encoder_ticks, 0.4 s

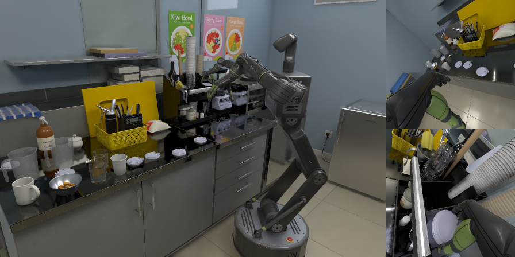R joints 86 77 -66 42 96 -67 -43, 467 -717 303, 7 -11 -99, 100 3 7, 57, tips 15 -2 125, 15 95 126, 6 45 66, -10 41 59, -22 41 54. L joints 109 62 -78 124 81 -91 61, 427 226 390, 0 0 -100, -100 0 0, 96, tips 15 12 123, 21 -106 124, 4 -106 125, -13 -107 122, -28 -104 102. Torso joints 472. Base. Camera 553 1593 707, 1 -94 -33, -100 -2 2
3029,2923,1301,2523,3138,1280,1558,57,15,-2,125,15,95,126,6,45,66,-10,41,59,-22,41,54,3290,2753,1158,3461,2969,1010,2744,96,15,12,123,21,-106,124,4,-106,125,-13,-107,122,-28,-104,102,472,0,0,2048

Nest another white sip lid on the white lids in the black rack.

2934,2916,1305,2499,3206,1335,1524,42,16,3,126,14,89,127,6,45,66,-10,41,60,-21,41,54,3290,2753,1158,3461,2969,1011,2744,96,15,12,123,21,-106,124,4,-106,125,-13,-107,122,-28,-104,102,472,0,0,2048
